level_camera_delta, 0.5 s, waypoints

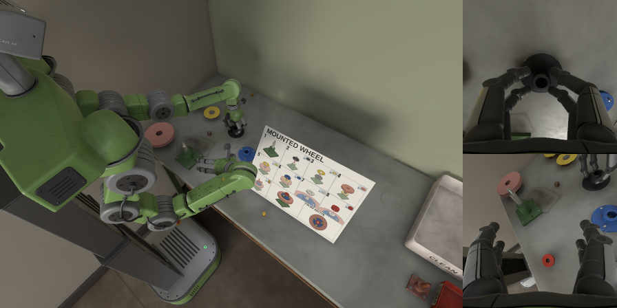R -136 876 567, -47 62 63, 88 33 33, 126, tips 18 -74 147, 18 74 147, -18 74 147, -18 -74 147. L -62 984 839, 0 100 0, 76 0 -65, 30, tips 18 23 147, 18 -23 147, -18 -23 147, -18 23 147. Base. Camera 1017, -7 82 57, 100 8 0

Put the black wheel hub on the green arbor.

R500500500500500500500 L501505500500500500494t500496500i500504500m500504500r500496500 B500500500
